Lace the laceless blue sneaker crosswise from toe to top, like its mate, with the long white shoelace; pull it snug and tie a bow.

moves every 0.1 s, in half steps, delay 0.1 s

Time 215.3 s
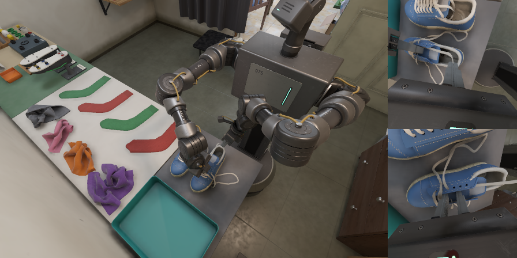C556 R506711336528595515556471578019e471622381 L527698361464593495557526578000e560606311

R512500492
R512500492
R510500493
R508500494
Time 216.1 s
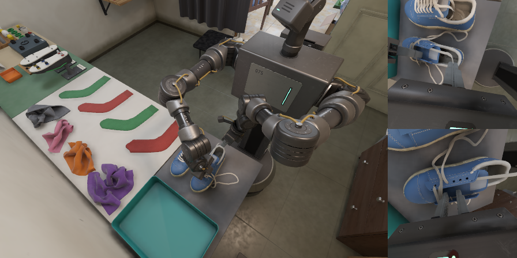C556 R509711333528595515556471578019e473623379 L527698361464593495557526578000e560606311

hold
hold
R500500500502500499481
hold
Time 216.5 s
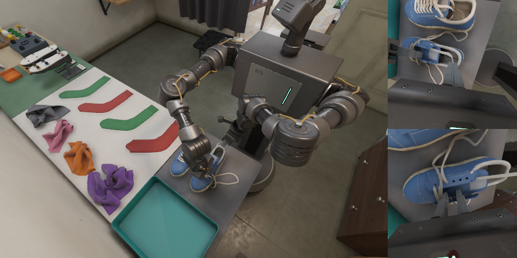C556 R509711333528595515556471578019e473623379 L527698361464593495557526578000e560606311

hold
hold
hold
R500500500
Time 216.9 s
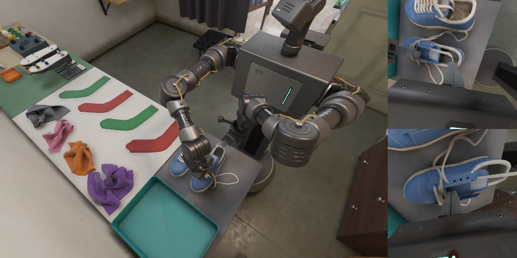C556 R509711333528595516556471578000e474623378 L527698360464593495557526578000e560606311

hold
hold
hold
R499500498
hold
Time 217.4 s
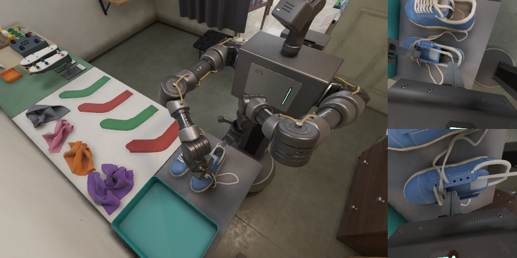C556 R509711333528595516556471578000e474623378 L527698361464593495557526578000e560606311

R499500498
R499500498
hold
hold
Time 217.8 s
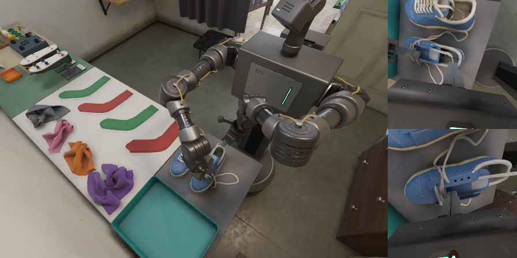C556 R508711333528595516556471578000e474623378 L527698361464593495557526578000e560606311

R496500502
R494498505
R488494508
R485488510
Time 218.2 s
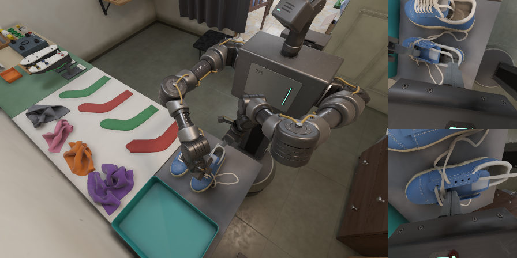C556 R507711333528595516556470578000e474623378 L527698360464593495557526578000e560606311

R482482509497500499500
R481474507494496501500
R481468503487490500500
R482464500478484500500
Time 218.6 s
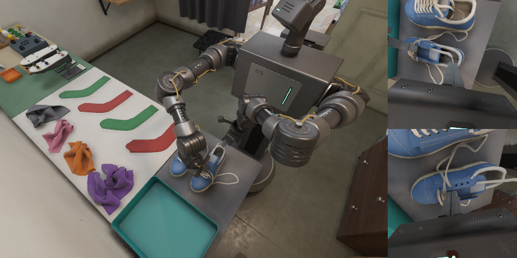C556 R504707335528595514555473579000e471620381 L527698360464593495557526578000e560606311

R483464497466474499500
R484464495455468500500 L500500500
R486466494449462501500e443480578 L499498498500502500500
R485466492445460501500e446488580 L499492489497504499500
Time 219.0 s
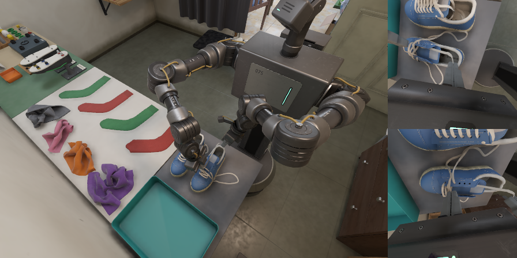C556 R501701334527596495539494592000e462616391 L527698360464593495557526578000e560606311

R487466491442458500500 L498482474493508499500
R487464491443456502500 L498470456487512497500
R485464492445456503500 L498458438485518496500
R485462492447454506500 L496446424482524496500
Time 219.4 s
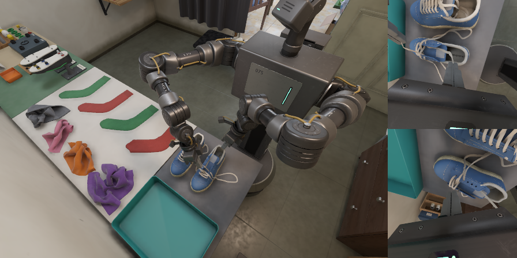C556 R498694332532589468512530595000e452615407 L527694355465593492562529573000e563603308

R485462492452452511500 L496438412478528496500
R485460492453450519500 L498432407475530495500e565422479
R484460495459450525500 L503428411475530490500e565412492
R484460499461448529500 L505418417474530488500e565416496
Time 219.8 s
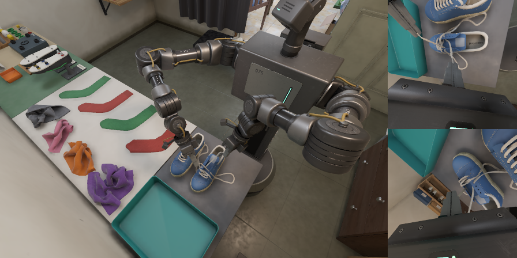C556 R495686330537579452479558579000e446617420 L526682338466593485575536555000e574592301

R484458499462448530500 L510412421473532487500e562430498
R483458497462448530500 L513408424472532485500e561426510
R483460497462448530500 L517406427471532483500e563414527
R484460499462448530500 L521402431472528485500e563418531
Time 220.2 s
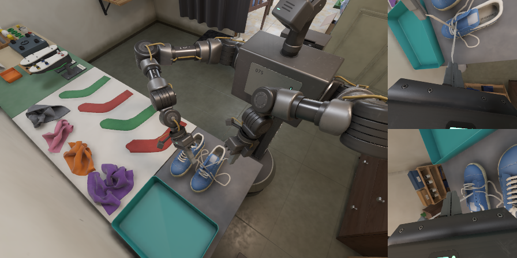C556 R492678330540574445443567548000e445614426 L528665323471592475588536531000e587577301

R485458501462448532500 L528398439472524489500e567430527
R485460501464452531500 L535398445475518495500e573434526
R488464499467456528500 L541398448476512501500e585430536
R491472500473464522500 L546398453479508506500e593436534
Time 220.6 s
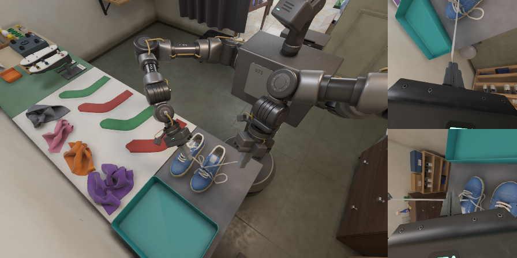C556 R488671330544568442420560509000e444611431 L534645311472589463594534510000e600562307

R494480501479472517500 L549396460479504508500e596450526
R495486503487482511500 L550394462480502510500e597462519
L552396461480502510500e596470517
R500498500498498501500 L551396459481502512500e597476516
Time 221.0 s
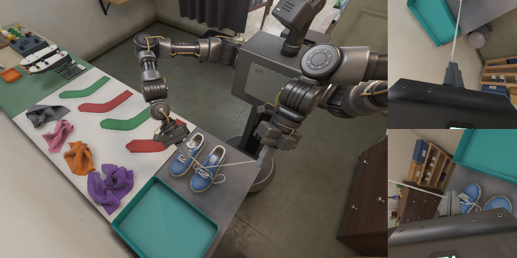C556 R487667330548566441415551487000e444610433 L544625303466581453592540502000e618552312

L551398459483502511500e593484516
L551396459481502512500e590488515
L552394461480502510500e586494515
L550394462481502512500e581498515
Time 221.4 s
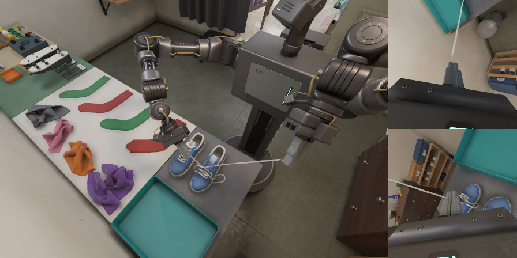C556 R487667330548565441415551487000e444610434 L554605295459572444588547495000e637548315

L550398462481502512500e577502515
L548402462483502511500e568504515
L544410467484502508500
L537422470487500506500
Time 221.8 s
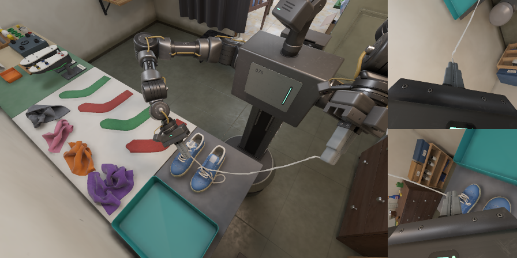C556 R487667330548565441415551487000e444610434 L563585288453562437585552488000e653548318

L529440477491500504500
L521456483
L514470488
L508484494
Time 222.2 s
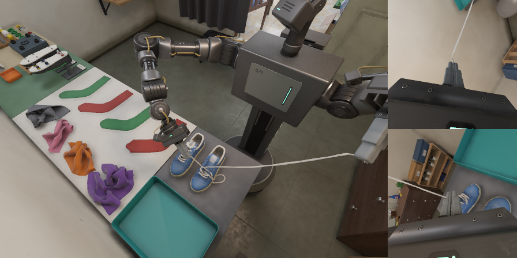C556 R487667330548565441415551487000e444610434 L569574283452557434583553485000e659549319

L503494496
hold
hold
hold
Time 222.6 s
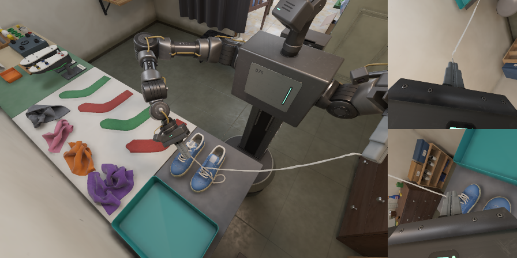C556 R487667330548565441415551487000e444610434 L569572283452557434583553485000e660549319

hold
hold
hold
hold
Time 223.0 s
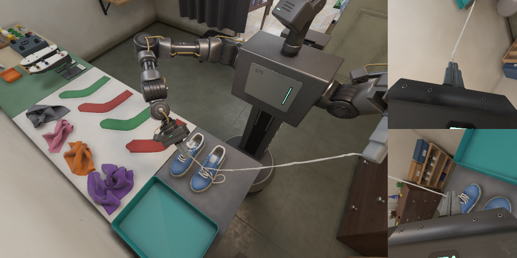C556 R487667330548565441415551487000e444610434 L569572283452557434583553485000e660549319

hold
hold
hold
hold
